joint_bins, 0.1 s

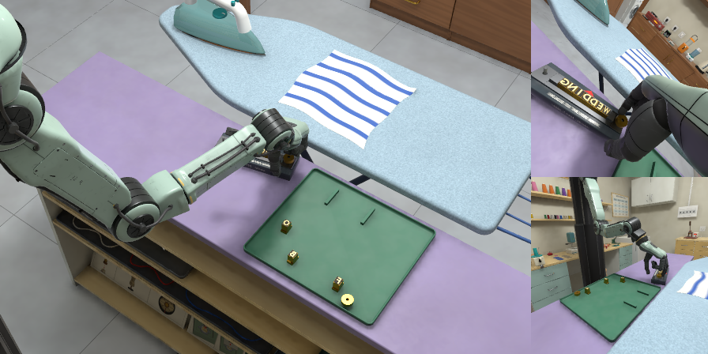R joints -7 17 80 19 -66 -34, 660 154 56, 0 0 -100, 79 61 0, 35, tips 20 20 149, 20 94 150, 7 53 89, -13 49 80. Torso joints 762. Camera 43 -875 1408, 31 57 -76, 87 -49 -1

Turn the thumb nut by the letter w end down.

131 129 127 130 127 125 75 128 128 128 128 128 128 128 128 128 128 128 128 128
